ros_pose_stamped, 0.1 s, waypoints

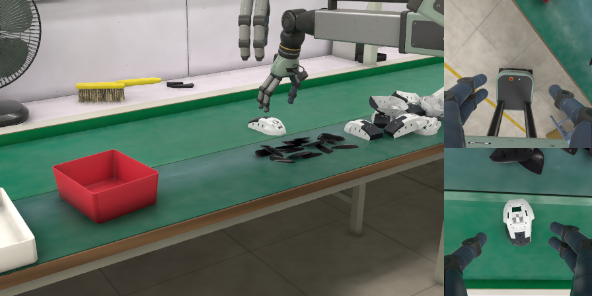R 593 -644 843, 19 -15 -97, 63 77 0, 88, tips 0 -53 146, 12 52 147, -12 52 147. L 556 -16 1128, 0 0 -100, 0 -100 0, 87, tips 0 53 145, 12 -51 147, -12 -51 147. Camera 409 918 1306, 20 -91 -36, -98 -22 -1
right_pose: {position: {x: 0.5930, y: -0.6436, z: 0.8426}, orientation: {x: 0.333, y: 0.935, z: -0.039, w: 0.114}}
right_gripper: {position: 0.0877}
right_thumb: {thumb_x: 0.0000, thumb_y: -0.0531, thumb_z: 0.1460}
right_index: {index_x: 0.0115, index_y: 0.0517, index_z: 0.1467}
right_middle: {middle_x: -0.0115, middle_y: 0.0517, middle_z: 0.1467}
left_pose: {position: {x: 0.5559, y: -0.0157, z: 1.1279}, orientation: {x: -1.000, y: 0.000, z: 0.000, w: 0.001}}
left_gripper: {position: 0.0869}
left_thumb: {thumb_x: 0.0000, thumb_y: 0.0527, thumb_z: 0.1454}
left_index: {index_x: 0.0115, index_y: -0.0513, index_z: 0.1467}
left_middle: {middle_x: -0.0115, middle_y: -0.0513, middle_z: 0.1467}

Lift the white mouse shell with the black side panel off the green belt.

right_pose: {position: {x: 0.5977, y: -0.6475, z: 0.8194}, orientation: {x: 0.332, y: 0.935, z: -0.040, w: 0.114}}
right_gripper: {position: 0.0769}
right_thumb: {thumb_x: 0.0000, thumb_y: -0.0477, thumb_z: 0.1460}
right_index: {index_x: 0.0115, index_y: 0.0472, index_z: 0.1467}
right_middle: {middle_x: -0.0115, middle_y: 0.0472, middle_z: 0.1467}
left_pose: {position: {x: 0.5558, y: -0.0160, z: 1.1269}, orientation: {x: -1.000, y: 0.000, z: 0.000, w: 0.001}}
left_gripper: {position: 0.0621}
left_thumb: {thumb_x: 0.0000, thumb_y: 0.0388, thumb_z: 0.1374}
left_index: {index_x: 0.0115, index_y: -0.0390, index_z: 0.1402}
left_middle: {middle_x: -0.0115, middle_y: -0.0390, middle_z: 0.1402}
